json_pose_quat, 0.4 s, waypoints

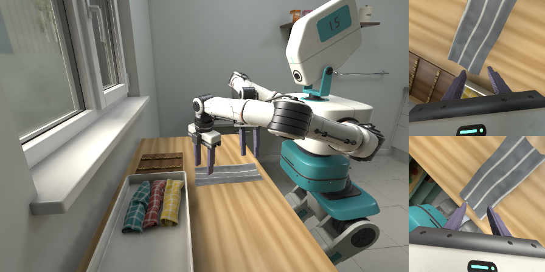R 296 -49 81, -1 27 -96, 59 -77 -22, 59. L 506 47 81, 1 -16 -99, -59 79 -13, 62. Base. Camera 561 803 485, -7 -94 -34, -100 8 -1
{"right": {"position": [0.296, -0.049, 0.081], "rotation": [0.130, -0.941, -0.309, -0.038], "gripper": 0.059}, "left": {"position": [0.506, 0.047, 0.081], "rotation": [0.022, 0.311, -0.947, 0.077], "gripper": 0.062}, "base": [0.000, 0.000, 0.000]}

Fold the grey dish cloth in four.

{"right": {"position": [0.310, -0.062, 0.082], "rotation": [0.157, -0.890, -0.422, -0.072], "gripper": 0.055}, "left": {"position": [0.491, 0.049, 0.081], "rotation": [0.040, 0.426, -0.899, 0.091], "gripper": 0.058}}
